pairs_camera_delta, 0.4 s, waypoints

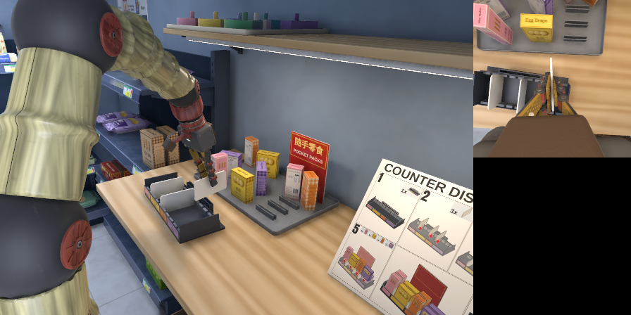R -72 62 943, 21 80 56, 67 30 -68, 3. Base. Camera 565, 2 -92 -39

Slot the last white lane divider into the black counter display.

position x=-68 y=+32 z=+9 rotation rx=-0.7 ry=+8.9 rz=+5.1 grip=-3 | base forward=+0 left=+0 turn_left=+0.0
